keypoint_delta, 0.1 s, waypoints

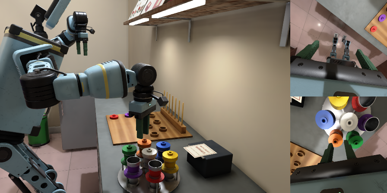R -3 321 714, 1 100 0, -47 0 -88, 32. L -391 92 1392, 0 100 0, 57 0 -82, 110. Base. Camera 456, 0 26 97, 100 -1 0

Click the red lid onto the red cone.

R473503575498501501502501499 L500500500500500500500500500 B500500500
